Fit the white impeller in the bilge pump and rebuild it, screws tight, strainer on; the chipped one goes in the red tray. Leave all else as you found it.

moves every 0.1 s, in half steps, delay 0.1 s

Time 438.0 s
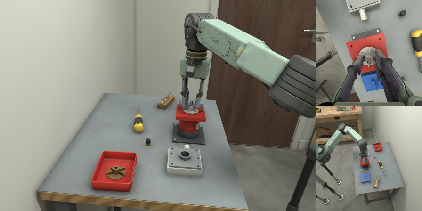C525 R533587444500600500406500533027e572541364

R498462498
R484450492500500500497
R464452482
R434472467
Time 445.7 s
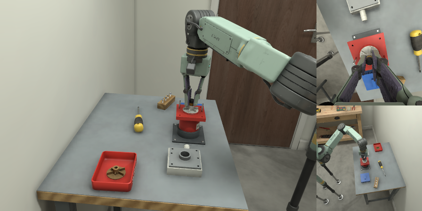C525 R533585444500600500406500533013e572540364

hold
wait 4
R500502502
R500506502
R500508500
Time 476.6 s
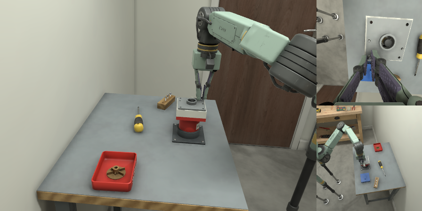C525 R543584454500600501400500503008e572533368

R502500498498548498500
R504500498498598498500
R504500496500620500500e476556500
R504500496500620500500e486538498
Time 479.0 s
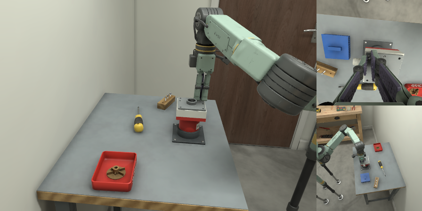C525 R541584452501600500488500401008e568542368

R502502504500618500500
R504502502500612500507e486530506
R502502502500570498500
R500502500500528500500
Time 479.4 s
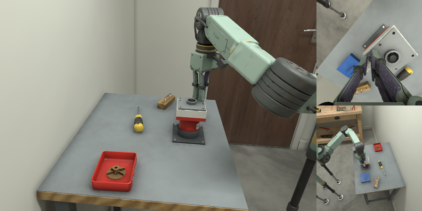C525 R542584453500600499413500451011e565546370

hold
R500502500500492500500
R498500500500450498500
R496498498500404500500
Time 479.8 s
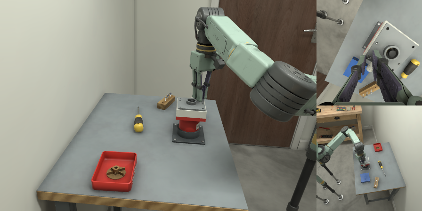C525 R542584453500600499414500450015e566545369

R496498496500382500500
R498498494500378500500e530446492
R498498494500380500500
R498496494500378502500e520470494
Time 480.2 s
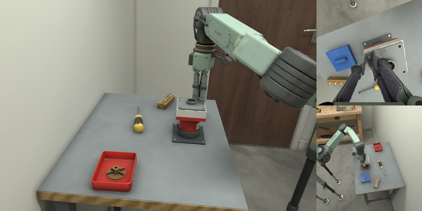C525 R541584453501600499470500405015e570537369

R500496494500380502500e506496494
R502498494500378500500e504502494
R504500494500376500500e502504494
R506500496500380500500e508492496
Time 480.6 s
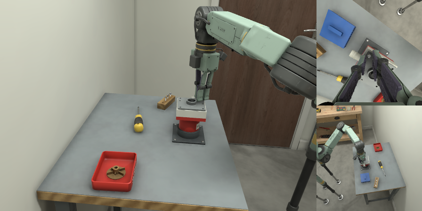C525 R541583451501600500565499424015e573534367

R506500496500380500500e504498496
R506500498498378500500e504496498
R506502500498378500500e504496498
R506504502500380502500e502500498
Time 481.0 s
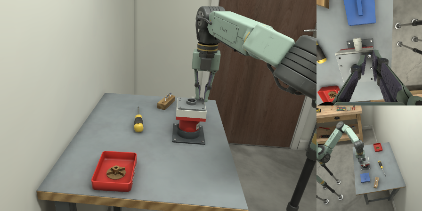C525 R542583450501600500600499493015e574533367

R506504502500378502500e502498498
R506502504500380500500e500498502
R506500504500378500500e496506502
R504498506500380500500e494504504
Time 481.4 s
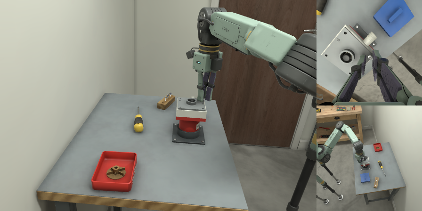C525 R544584451500600500560500580015e574533367

R502500506500378500500e494502506
R500500506500378500500e492506506
R498500506500378500500e492508506
R496500506498380500500e494500508
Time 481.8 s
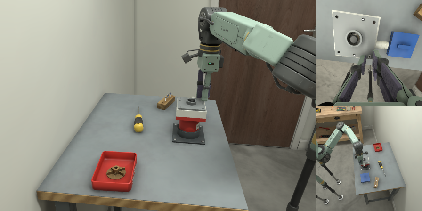C525 R544584452500600500485500599015e573533367

R496500506498380500500e492504506
R496500504500382500500e502490504
R494502502500380502500e508480504
R494500502500386502493e506484504
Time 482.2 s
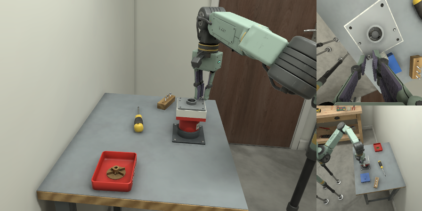C525 R543584453501600500414501551015e572533368

R496500502500430500500
R498500500500472500500
hold
R500500500500500500497
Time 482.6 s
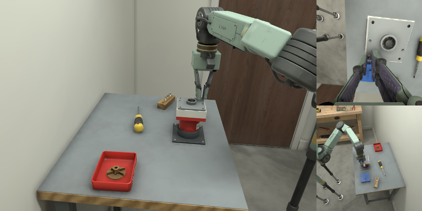C525 R543584454500600500400500498009e573530369

hold
hold
R502500500500550500500
R504500498500600500500e476550496
